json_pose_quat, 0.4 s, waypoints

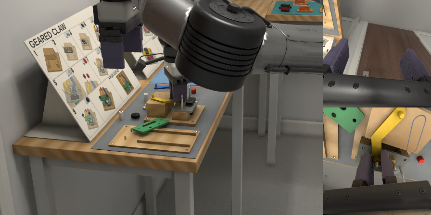R 509 -127 68, 0 0 -100, 50 -87 0, 17. L 499 292 315, 0 0 -100, 0 100 0, 94. Camera 148 1203 605, 27 -88 -38, -96 -28 -4
{"right": {"position": [0.509, -0.127, 0.068], "rotation": [0.001, 0.966, 0.258, 0.000], "gripper": 0.017}, "left": {"position": [0.499, 0.292, 0.315], "rotation": [0.000, 0.000, 1.000, 0.000], "gripper": 0.094}}

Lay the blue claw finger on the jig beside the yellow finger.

{"right": {"position": [0.510, -0.127, 0.081], "rotation": [0.001, 0.967, 0.254, 0.000], "gripper": 0.027}}
